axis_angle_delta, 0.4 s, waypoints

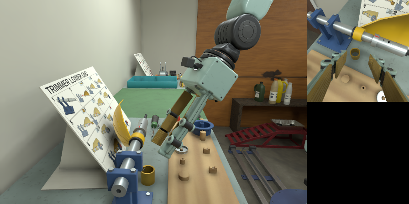R 848 441 102, 54 26 -80, 32 -94 -8, 66. Base. Camera 833 904 347, 9 -96 -28, -100 -9 -1

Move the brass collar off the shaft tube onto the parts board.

position: 0.9 1.5 -2.9; rotation: -0.34 -0.50 0.79 9.8
base: 0.0 0.0 0.0
